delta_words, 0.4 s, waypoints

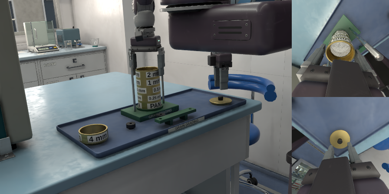R 268 274 1099, 1 100 -1, -13 1 99, 45. L -7 194 1033, 0 100 1, 92 1 -39, 94. Base. Camera 351, -2 27 96, 100 6 0

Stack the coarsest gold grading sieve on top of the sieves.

R right 1 tipaway 0 L right 10 up 37 near 12 tipaway 0 B500500500
